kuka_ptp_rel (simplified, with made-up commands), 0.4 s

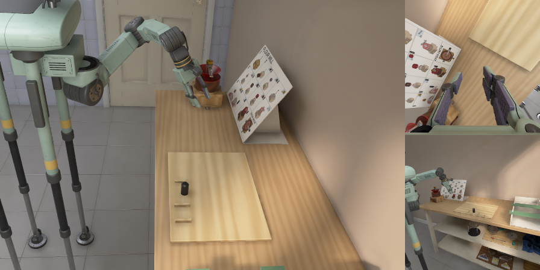R joints -59 109 60 125 82 89 -11, 663 -72 1044, 47 -7 -88, -78 -51 -37, 44. Torso joints 615. Base. Camera 487 -1272 1710, 13 81 -57, 99 -10 8

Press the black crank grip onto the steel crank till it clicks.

PTP_REL {A1 13.80, A2 -0.56, A3 3.34, A4 -0.23, A5 1.44, A6 0.45, A7 -16.26}
